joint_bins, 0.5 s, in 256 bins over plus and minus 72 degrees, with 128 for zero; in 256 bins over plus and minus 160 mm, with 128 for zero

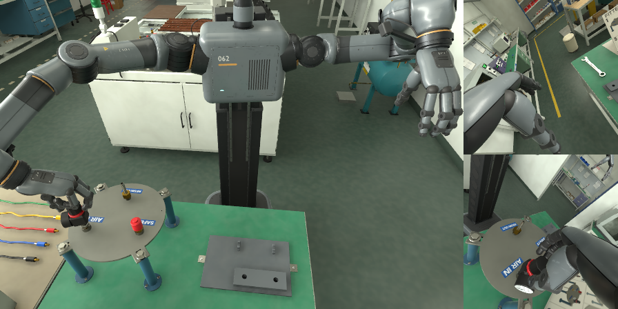R joints 77 82 -103 50 -29 94 54, 527 -469 257, 1 0 -100, -17 99 0, 43, tips 17 17 124, 26 76 125, 6 76 125, -13 40 65. L joints 20 92 14 125 87 -87 40, 498 340 471, 0 0 -100, -100 0 0, 96, tips 17 13 122, 29 -106 123, 6 -107 125, -18 -107 121. Torso joints 716. Base. Camera 989 -85 802, -76 3 -65, 5 100 -1

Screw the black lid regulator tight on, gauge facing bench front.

143 103 111 108 87 160 35 113 128 128 128 128 128 128 128 128 128 128 128 129 128 128 129 128 128 128 128 255 128 128 128 128 128 128 128 128 128 128 128 128 128 128 128 128
